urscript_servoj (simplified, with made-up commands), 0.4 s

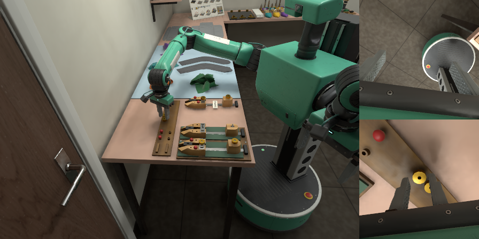R joints 110 37 -110 91 -74 82 19, 636 -203 863, 0 0 -100, 53 -85 0, 32. L joints 149 74 -114 117 120 -112 46, 398 399 1058, 0 0 -100, 0 -100 0, 110. Torso joints 453. Base. Camera 828 599 1492, -25 -74 -63, -93 37 -7
right: servoj([1.9145, 0.6428, -1.9190, 1.5907, -1.2992, 1.4306, 0.3263])
right: rq_move(181)
left: servoj([2.6023, 1.2829, -1.9940, 2.0375, 2.0878, -1.9523, 0.7953])
left: rq_move(0)
set_torso([0.453])
set_base([0.000, 0.000, 0.0000])

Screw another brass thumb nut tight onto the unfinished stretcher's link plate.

right: servoj([1.8925, 0.6423, -1.9250, 1.5901, -1.3107, 1.4150, 0.3262])
set_base([0.000, 0.000, 0.0004])
